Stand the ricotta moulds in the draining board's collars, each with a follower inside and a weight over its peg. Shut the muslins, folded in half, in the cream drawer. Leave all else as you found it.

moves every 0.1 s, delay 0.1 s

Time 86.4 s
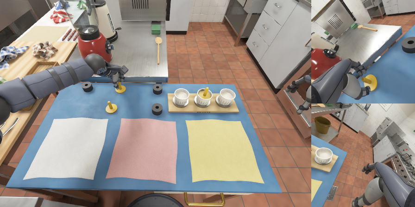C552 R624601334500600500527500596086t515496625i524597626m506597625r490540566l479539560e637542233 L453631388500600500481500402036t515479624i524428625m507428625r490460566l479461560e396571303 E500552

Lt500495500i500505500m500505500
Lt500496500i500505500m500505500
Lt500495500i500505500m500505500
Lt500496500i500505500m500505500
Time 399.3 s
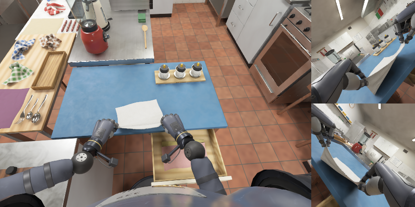C558 R508659325476586545459449576000t515537626i517551625m507545563r490543556l478542551e555624211 L453659321515586549476551418000t515462626i516447626m506455563r490457556l478458551e376598240 E495558

R507475506492499495500e499506516 L509476505491502503500
R508475506492499495500e506507521 L509476505491503503500
R509476505492499495500e511508525 L510476505491503503500
R510476505492499496500e515508528 L512476504491503503500
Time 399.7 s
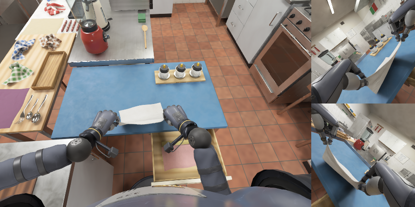C558 R511649327482592534456461581000t515537626i517551625m507545563r490543556l478542551e553627217 L456649323512592537470539413000t515462626i516447626m506455563r490457556l478458551e373592249 E495558

R511477504492499496500e519508532 L513477503491503503500
R513478503492499496500e523506534 L515478503491503503500
R515478503493499496500e526503535 L516478503492504503500
R516479501493499496500e528500535 L518479502492504502500
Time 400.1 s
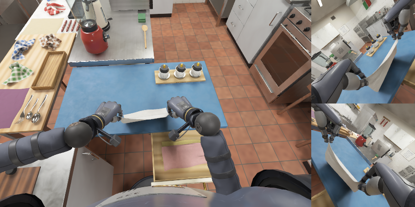C558 R516639328487596523453474584000t515537626i517551625m507545563r490543556l478542551e561630229 L462639324509597525465526410000t515462626i516447626m506455563r490457556l478458551e374589259 E495558

R518480500493499496500e528498534 L519480500493503502500
R519481500493499496500e522497530 L521481499493503503500
R521481500494499496500 L522481499493504503500
R522482499494499497500 L523482499494504503500
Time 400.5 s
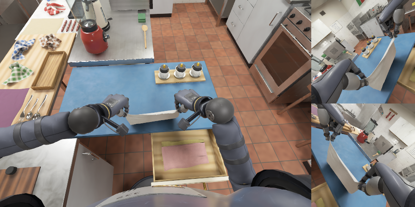C558 R524631328493599513450485586000t515537626i517551625m507545563r490543556l478542551e572629243 L470631324506599514459515410000t515462626i516447626m506455563r490457556l478458551e379588270 E495558

R523484498494499497500 L523484499494503503500
R524485498495498497500 L525485498495503503500e523498531
R525486497495498497500 L526486497495504502500
R526488496496499497500 L527488496496505502500
